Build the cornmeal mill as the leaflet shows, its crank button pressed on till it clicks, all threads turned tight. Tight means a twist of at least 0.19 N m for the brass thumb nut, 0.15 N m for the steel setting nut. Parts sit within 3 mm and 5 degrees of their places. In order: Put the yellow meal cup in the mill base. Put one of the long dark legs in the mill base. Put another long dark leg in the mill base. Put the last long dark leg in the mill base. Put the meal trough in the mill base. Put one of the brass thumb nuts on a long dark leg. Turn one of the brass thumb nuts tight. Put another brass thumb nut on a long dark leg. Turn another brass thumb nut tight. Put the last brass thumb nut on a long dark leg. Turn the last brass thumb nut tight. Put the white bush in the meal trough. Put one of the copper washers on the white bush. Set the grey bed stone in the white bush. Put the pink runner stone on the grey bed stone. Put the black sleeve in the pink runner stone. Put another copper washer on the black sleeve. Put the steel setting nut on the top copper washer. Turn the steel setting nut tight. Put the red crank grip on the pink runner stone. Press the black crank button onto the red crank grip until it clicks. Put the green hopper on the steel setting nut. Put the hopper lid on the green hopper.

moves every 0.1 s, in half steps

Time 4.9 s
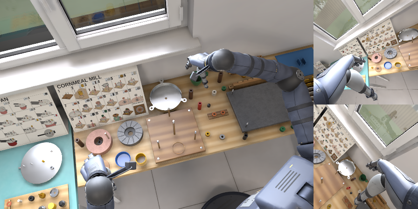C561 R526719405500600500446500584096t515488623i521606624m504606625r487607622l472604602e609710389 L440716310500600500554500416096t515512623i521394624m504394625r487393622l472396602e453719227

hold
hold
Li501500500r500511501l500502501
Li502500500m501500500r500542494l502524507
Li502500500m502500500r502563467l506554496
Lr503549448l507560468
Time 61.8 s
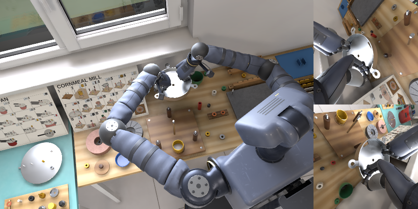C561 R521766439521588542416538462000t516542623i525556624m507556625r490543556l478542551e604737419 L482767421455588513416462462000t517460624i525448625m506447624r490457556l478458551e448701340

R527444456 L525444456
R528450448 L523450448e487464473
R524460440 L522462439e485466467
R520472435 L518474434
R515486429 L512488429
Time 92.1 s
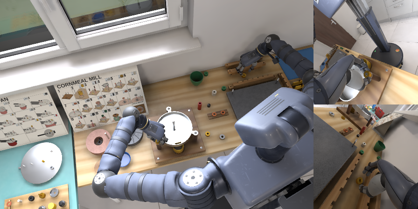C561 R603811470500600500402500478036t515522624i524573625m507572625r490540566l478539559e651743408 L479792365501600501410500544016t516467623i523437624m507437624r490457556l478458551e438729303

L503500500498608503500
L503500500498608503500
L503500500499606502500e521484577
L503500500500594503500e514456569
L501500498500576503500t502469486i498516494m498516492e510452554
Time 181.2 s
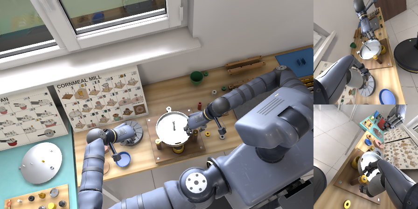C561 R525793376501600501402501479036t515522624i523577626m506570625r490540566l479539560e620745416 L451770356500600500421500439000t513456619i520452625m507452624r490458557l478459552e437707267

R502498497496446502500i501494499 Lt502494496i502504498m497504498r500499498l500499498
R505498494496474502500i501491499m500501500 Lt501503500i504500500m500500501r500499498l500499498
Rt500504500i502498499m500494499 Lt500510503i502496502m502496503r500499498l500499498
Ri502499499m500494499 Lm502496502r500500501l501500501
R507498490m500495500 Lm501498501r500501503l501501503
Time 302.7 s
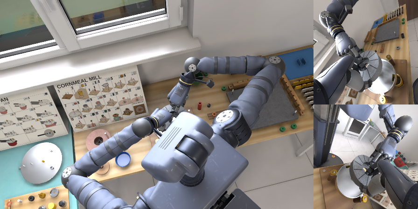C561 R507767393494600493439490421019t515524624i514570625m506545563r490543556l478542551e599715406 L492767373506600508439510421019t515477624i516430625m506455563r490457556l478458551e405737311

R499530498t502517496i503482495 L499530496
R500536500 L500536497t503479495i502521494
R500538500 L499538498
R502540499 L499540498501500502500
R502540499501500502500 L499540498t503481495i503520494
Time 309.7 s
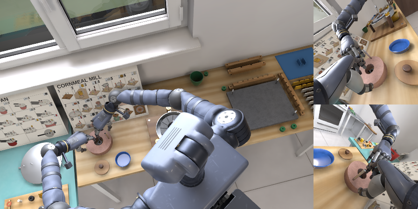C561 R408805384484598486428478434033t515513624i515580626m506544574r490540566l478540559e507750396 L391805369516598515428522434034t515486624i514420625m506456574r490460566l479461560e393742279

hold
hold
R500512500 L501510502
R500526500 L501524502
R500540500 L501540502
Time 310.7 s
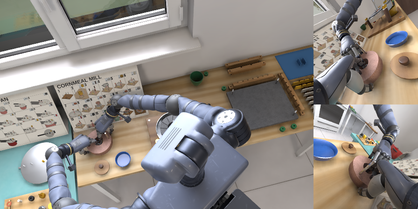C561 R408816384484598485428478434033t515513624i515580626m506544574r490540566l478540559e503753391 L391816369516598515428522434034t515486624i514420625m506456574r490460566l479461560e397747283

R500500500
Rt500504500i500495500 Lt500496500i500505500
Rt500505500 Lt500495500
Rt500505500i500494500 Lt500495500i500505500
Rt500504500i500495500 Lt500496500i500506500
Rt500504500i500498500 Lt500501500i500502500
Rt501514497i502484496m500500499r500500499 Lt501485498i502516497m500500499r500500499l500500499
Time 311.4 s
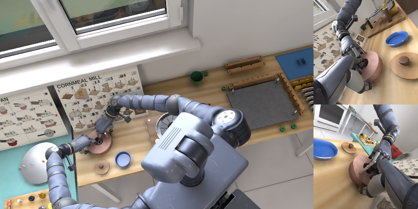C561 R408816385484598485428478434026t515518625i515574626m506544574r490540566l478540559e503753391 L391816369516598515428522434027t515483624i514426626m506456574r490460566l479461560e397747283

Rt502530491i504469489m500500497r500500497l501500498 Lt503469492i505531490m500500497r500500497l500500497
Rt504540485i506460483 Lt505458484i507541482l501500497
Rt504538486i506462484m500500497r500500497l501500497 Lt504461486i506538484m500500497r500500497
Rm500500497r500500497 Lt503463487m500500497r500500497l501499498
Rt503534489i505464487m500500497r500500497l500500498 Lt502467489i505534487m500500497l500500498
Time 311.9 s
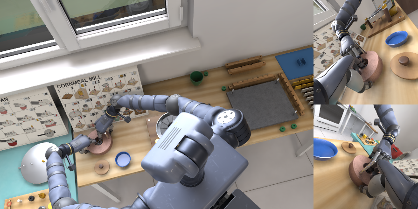C561 R408816385484598486428479434022t515521624i516572625m506544569r490540561l479540556e503753391 L391816369516598515428521434023t515479624i515428625m507456569r490460561l479460556e397747283

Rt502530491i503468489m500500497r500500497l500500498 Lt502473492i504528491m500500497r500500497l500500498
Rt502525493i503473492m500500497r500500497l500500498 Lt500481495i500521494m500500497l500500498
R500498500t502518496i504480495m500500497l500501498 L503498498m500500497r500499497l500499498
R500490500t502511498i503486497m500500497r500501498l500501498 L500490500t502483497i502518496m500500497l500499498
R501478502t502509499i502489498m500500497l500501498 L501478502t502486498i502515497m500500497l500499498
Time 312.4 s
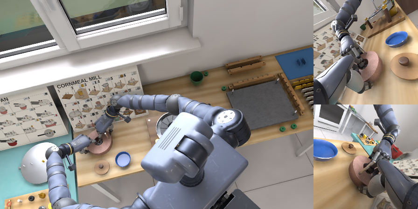C561 R408816384485598486428479434024t515519624i515573625m506544564r491541558l479541552e503753391 L391816369516598514428521434024t514481624i515428626m507456564r491459557l479459552e397747283

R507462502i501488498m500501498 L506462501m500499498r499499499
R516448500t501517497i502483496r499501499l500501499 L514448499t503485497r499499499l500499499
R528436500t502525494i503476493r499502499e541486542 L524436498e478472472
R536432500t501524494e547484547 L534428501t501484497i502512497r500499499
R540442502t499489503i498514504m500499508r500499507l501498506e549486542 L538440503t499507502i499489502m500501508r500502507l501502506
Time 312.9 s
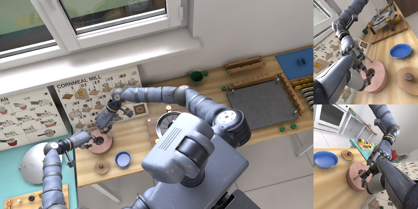C561 R414800385484598486428478434000t516540620i518552620m506545563r490542557l478542551e513750400 L397800369515598515428522434004t517467622i517442623m507455563r490458556l478458551e392741277

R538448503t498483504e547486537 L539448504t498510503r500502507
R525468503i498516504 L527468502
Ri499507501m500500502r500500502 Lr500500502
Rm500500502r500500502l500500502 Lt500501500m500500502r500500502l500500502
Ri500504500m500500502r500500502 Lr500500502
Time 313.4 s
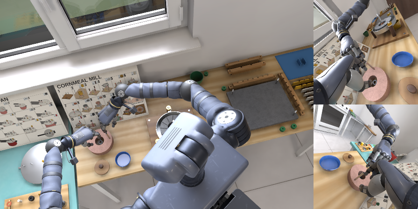C561 R418795385484598486428478434019t515523624i515571626m507543572r490541564l479540558e519748405 L401795370516598515428522434019t515477625i515429625m507456572r490460564l479460558e390738274

R494504499500500500500t500493501i500510500m500500502r500500502 L494502499t500508499i500493500m500500502r500500502
R483510498t500491500i500514499m500500502l500500501 L483508498t500510500i500491501m500500502l500501501
R472522497500502500500i500513499 L470522498500502500500i500492500
R465538495i500503500 L462542497500504500500
R468546495500504500500i500497500 L465548497
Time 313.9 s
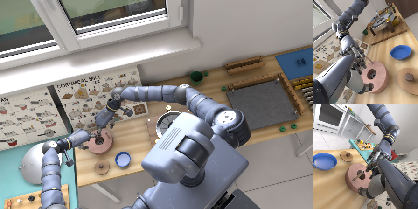C561 R412801384484598485427478435035t515514624i515584625m507543574r490541566l478539559e513749401 L394801369516598515427522435034t515487625i515420625m507456574r490460566l478461559e392740277

R478538497 L476540499500502500500
R489522499i500497500 L489524499
R496508501 L497508500
hold
R500500500
hold
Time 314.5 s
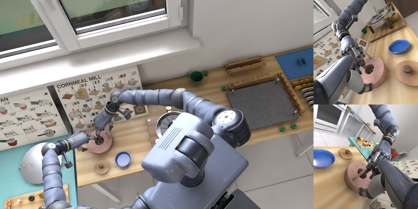C561 R409806384484598486427478436033t515514624i515580625m507543574r490541566l478539559e509751397 L392805369516598515427522435034t515487625i515419625m507456574r490460566l478461559e394743280

hold
hold
R500498503
hold
hold
hold
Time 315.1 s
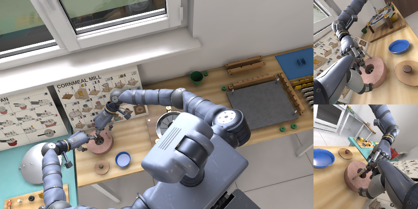C561 R409805385484598486427478436033t515514624i515580625m507543574r490541566l478539559e509751397 L392805369516598515427522435034t515487625i515419625m507456574r490460566l478461559e394743280

R499512498 L500512500
R499526498 L500526500
R499542498 L500542500
R500548500 L500548500
R500540500 L500538500
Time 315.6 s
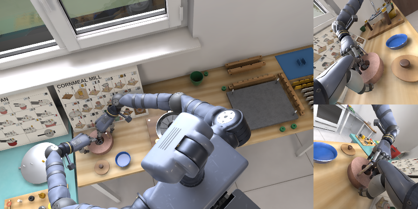C561 R409815385484598485427478436033t515514624i515580625m507543574r490541566l478539559e507753394 L392815369517598514427522435034t515487625i515419625m507456574r490460566l478461559e396746283

R500522500 L500522500
R500510500 L502510499
hold
L500500500
Rt500504500i500496500 Lt500495500i500504500
R501500502t500505500i500495500 Lt500494500i500505500
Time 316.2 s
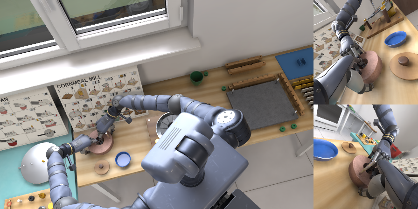C561 R409817385484598486427478436032t515514624i515579625m507543574r490541566l478539559e506754392 L392817369516598515427522435033t515486625i515420625m507456574r490460566l478461559e398748284

Ri500495500 Lt500494500i500505500
Rt500504500i500496500 Lt500495500i500504500
Ri500496500 Lt500501500i500504500
Rt501500500i500499500 Lt500493499i500506500
Rt501516497i502485497m500500499r500500499l500500499 Lt502476494i503522495m500500498r500499498l501499498
Rt503532491i504469490m500500497r500500497l500500497 Lt504461486i505535487m500500497r500500497
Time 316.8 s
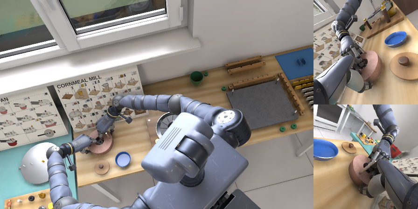C561 R409817385484598486427478436024t515520624i515573625m507543573r490541565l478540559e506754392 L392817369516598515427522435023t515480624i516427625m507456573r490459565l479461558e398748284

Rt504542484i506460483l501500497 Lt504458484i505539484m500500497r500500497l501499497
Rm500500497r500500497 Li504539484m500500497r500500497
Rt505542484i507460483m500500497r500500497l501501498 Lt502462485i502538484m500500497r500500497l500500498
Rt504539485i505461484m500500497l501501498 Lt502465488i503534487m500500497r500500497l500500498
Rt504536487i505464486m500500497r500500497l500500498 Lt502471491i502529491m500500497r500500497l500500498
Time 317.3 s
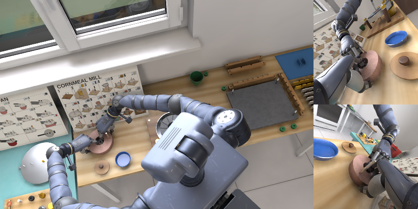C561 R409817385484598486427479436022t515521624i516573625m507544568r490541561l479540555e506754392 L391817369516598514427521435022t516479624i518427626m507456568r490460560l479460555e397748284

Rt503530491i504470490m500500497l500500498 Lt501477494i500523493m500500497r500499497l500499498
R502496499t502525494i503475493m500500497r500501497l500500498 L502496499t500480495i500520495m500500497r500499497l500499498
R500492500t502522495i503478495m500500497l500501498 L500490500t502484497i502516497m500500497l500499498
R500484497t502519496i502480495r500501498l500501498 L500484500t502486497i502514497m500499498r500499498l500499498
R502478499t502517496i502483496m500501498r500501498 L500478500m500499498e489486493
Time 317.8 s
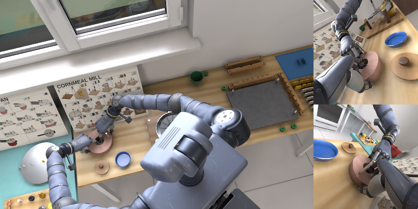C561 R409816385484598486427479435024t515519624i515572625m507544564r490542557l478541552e506754393 L392816369516598514427521435024t515480624i516426626m507456563r490458556l478458551e397747283

R502478499t502516497i502485497l500501499 L502478499t501482496i501517496r500498499
R503482500t502517497m500501499r499501499 L502478499t502477494i502523494
R501486502t502521495i503480495 Lt503474493i503525493
R500490500t502522495
Rr500501500 Lt503475493i503524493r499500500
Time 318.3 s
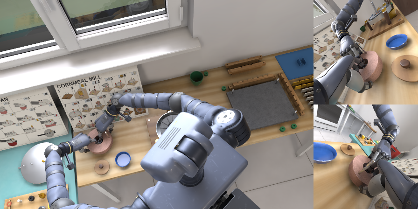C561 R409813385484598486427479436024t515520624i515573626m507545563r490543556l478542551e507753394 L391813369516598514427521435024t515480624i516427626m507455562r490457556l478458551e396745282

Ri502479494 Lt502476494
hold
hold
L503494498t502477494i502522494
R503494498
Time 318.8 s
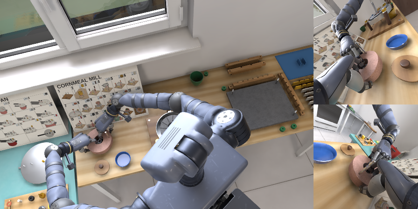C561 R409813385484598486427479435024t515520624i515572625m507545563r490543556l478542551e507753394 L392813369516598514427521435024t515480624i515427625m507455562r490457556l478458551e396745282

Li502521494
Lt503478495
L502494499t503479495i503520495
hold
R502488499 L502488499
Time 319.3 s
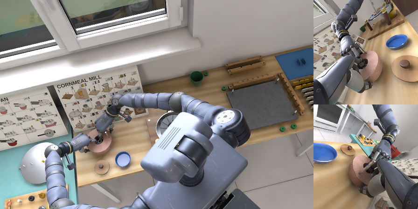C561 R409813384484598486427479435024t515520624i515572625m507545563r490543556l478542551e507753394 L392813369516598514427521435024t515480624i516427626m507455562r490457556l478458551e395745282

R502480499 L502480499
R506466501e511486520 L507466499t502477494i502522494
R513454500e520484528 L514454499
R524442501498500501500e533484535 L523444500
R534436501t501523494 L533436499
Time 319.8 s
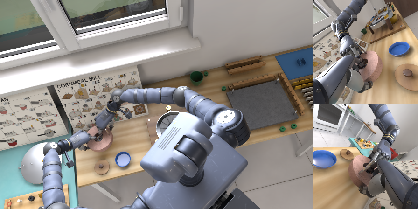C561 R412802385484598486427479435024t515520624i515572625m507545563r490543556l478542551e512750400 L395802369516598514427521435024t515480624i515427625m507455562r490457556l478458551e393742278

R540432502 L540430502
R545434502i503479494 L545432502
R551438503t502523494 L550438501
R554440503 L554440503t502478495i502521495e489476486
R557444503i503478494 L558444502e488474489
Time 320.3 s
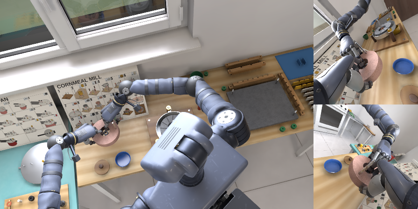C561 R425786386484598486427478436024t514520624i515572625m507545563r490543556l478542551e526746409 L408786370516598514427521435024t515480624i515427626m507455562r490457556l478458551e389736273

R559448504 L560448501
R561450503 L562452501t502479495i502520495
R564452503500498500500 L564454503500498497500t502481496i502518496
R567458503e559476519 L567456503t502482496i502517496
R568460502e562476517 L567458503502500499500t502483496i502516496
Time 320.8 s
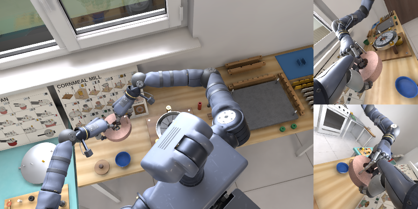C561 R442775387484598486427479435024t514520624i515572625m507545563r490543556l478542551e542741415 L425775371516598514427522435024t515480624i515427626m507455562r490457556l478458551e388731272

R569462503e566480512 L569462503t502484497i502515497
R572466504e565482507 L571466502
R572468504e568478505 L571468502t502481496i502517496
R572472504e570478501 L572470504
R572474504e572478497 L572474504
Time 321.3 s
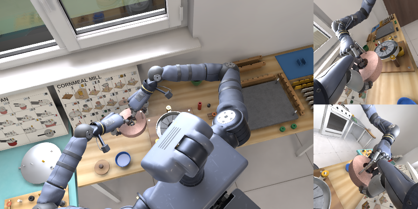C561 R461767388484598486427479435024t515520624i515572625m507545563r490543556l478542551e561735417 L444767372516598514427522435024t515480624i515427626m507455562r490457556l478458551e387728277

R574478503e572476494 L574476503
R575480504e574472490 L574480503
R575482504e573470485 L577482503
R575486504e575466481 L577486503
R577490503e574462477 L577490503
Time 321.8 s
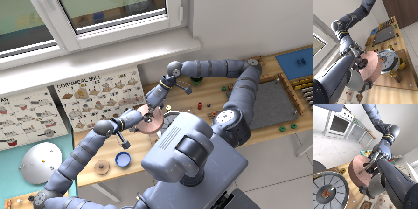C561 R482763389484598486427479435024t515520624i515572625m507545563r490543556l478542551e582727413 L465763373516598514427522435024t515480624i515427626m507455562r490457556l478458551e389726288

R577494503e573458473 L575494504
R575498504e570450469 L575496504
R575504504 L574502503
R574510503 L574510503502498499500t501482496
R565512502 L565512502
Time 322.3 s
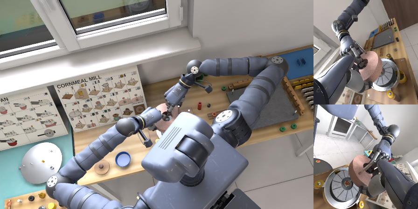C561 R502765391484598486427479435024t515519624i515572625m507545563r490543556l478542551e601714404 L485765375517598514428522435024t515480624i515427626m507455562r490457556l478458551e396729302

R550512501497498500500 L548510500
R528508500 L528508500
R510502500 L510502500
hold
hold
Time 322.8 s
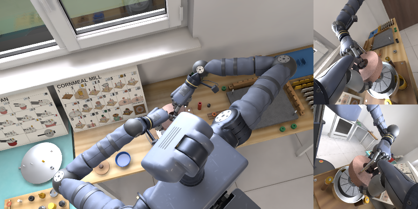C561 R507767391484598485428478435024t515520624i515572625m507545563r490543556l478542551e605708401 L491767375516598515428522434024t514480624i515427626m507455562r490457556l478458551e400732307

hold
hold
hold
L499498498
L498498497
hold
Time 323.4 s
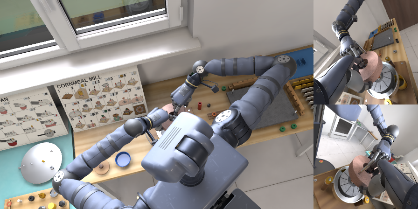C561 R507767391484598485428478435024t515520624i515572625m507545563r490543556l478542551e605708401 L491767375517598515428522434024t514480624i515427626m507455562r490457556l478458551e400732306

hold
hold
R502500499 L500500497500500500500t503481496i503518495
R500506497t503523494 L500506497
R499512498 L498512497t502481496
R499514498 L498514497t502476494i503522494
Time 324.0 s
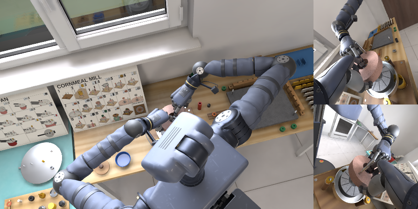C561 R507769391484598485428478435024t515520624i515573625m507545563r490543556l478542551e605709401 L490769375516598514428522434024t515480624i516427625m507455562r490457556l478458551e400733306

R500510500 L500510497t502473493i503526492
R500506500 L500506497t503471492i503527491
hold
Lt503472492
Lt503473493i503526492
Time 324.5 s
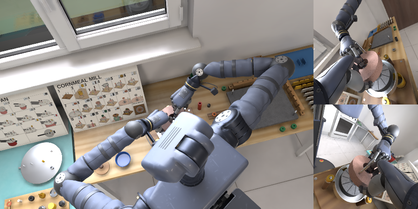C561 R507772391484598485428478434024t515520624i515573625m507545563r490543556l478542551e605710402 L490772375516598514428522434024t515479624i516427625m507455562r490457556l478458551e400735305

hold
R502498499 L500498497t503475493i503525492
R502504499 L500504497t502476494i502524493
R500514497 L500514497t502477494i502523493
R500526497 L500526497i503522494
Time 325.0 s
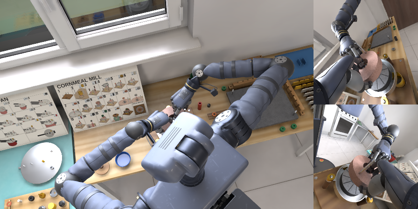C561 R507774391484598485428478435024t515520624i515573625m507545563r490543556l478542551e604711402 L490775375516598514428522434024t514480624i514427625m507455562r490457556l478458551e400736305

R500536497 L499536498t503478495i504521495
R500542497 L499540498t503479495
R500540497 L500540497
R500536497 L500538497
R502532499 L500534497e506514495
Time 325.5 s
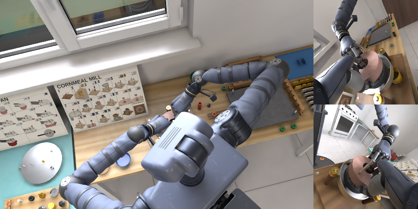C561 R507786391484598485428478435024t515520624i515573625m507545563r490543556l478542551e602716403 L490786375516598514428522434024t515480625i516427626m507455562r490457556l478458551e402742303

R502522499 L500522497e503508498
R499510498 L500510497e502504499
Le502502499
hold
hold
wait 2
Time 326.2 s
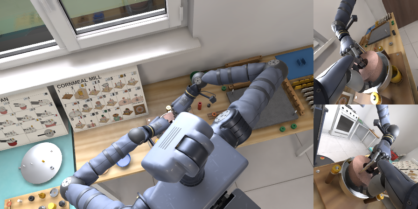C561 R507789391484598485428478434024t515520624i515572625m507545563r490543556l478542551e601717403 L490789375516598514428522434024t515480625i516427626m507455562r490457556l478458551e403743302

hold
R500498497
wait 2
R499500496500500500500t501518496i502483496 L500500497500500500500t502484497i501516496
Rt500506499i500494499 Lt500494499i500506499
Rt500499500i500501500 Lt500501500i500499500
R499498498t500498500i500502500 L500498497t500502500i501498500
R500490500t501498500i501504500 L500490497t501503500i501497500
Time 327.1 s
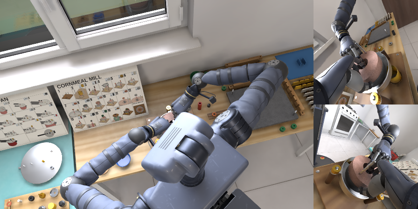C561 R507789390484598485428478434028t515516624i515574625m507545563r490543556l478542551e601718403 L490789375516598514428522434027t515482625i516424626m507455562r490457556l478458551e403743302

R500476500t501497500i500505500 L499476498t501504500i501496500
R500458500502500499500 L497458500498500501500i500497500
R500444500503500498500i500505500 L496444498497500502500t500502500i500499500m500501505r500501502l500500502
R507432505507500492500 L494432492493500508500i499501500m500502507r500502506l500501504
R514424512512500486500i500504500 L485424484488500514500i499501500m500502507r500501504l501502506
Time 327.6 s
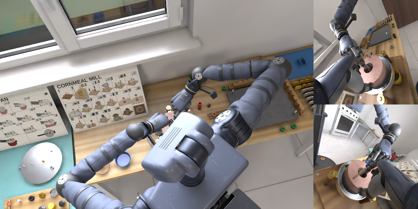C561 R508777391487598488427482434033t515514624i515579625m507545563r490543556l478542551e604712402 L489777374514598512427518434031t516485625i516421626m507457567r490458558l478459553e401736305

R526428523515500483500t500501500i500501500m500499504r500498503l501498502 L474428474485500517500m500500506l501501503
R533436532516500485500i500499500m500499506r500499503l500499502 L467436468485500517500m500499505r501502504l500500502e478426505
R532454531511500488500m500500506r500498506l500498505 L467454468487500513500l500500502e481442495
R526474523508500491500m500500506r500500504 L473472473492500509500r500501503e484462490
R514490514m500500505r500500502 L484490487495500504500t500499500r500499502l501501502
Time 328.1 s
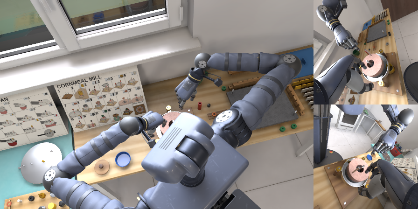C561 R516762399499600500426499433032t516515624i515579625m507544570r490541562l478540556e608704399 L481762366501600501426501433031t516485625i515422626m507456574r490461564l478460558e396720306

R505496506m500499504r500500502l501500502 L495498497l501501502
Rr500500502 L498500501498500501500
Rr500500502l501500502 L500500500
Rr500500502l500500502
hold
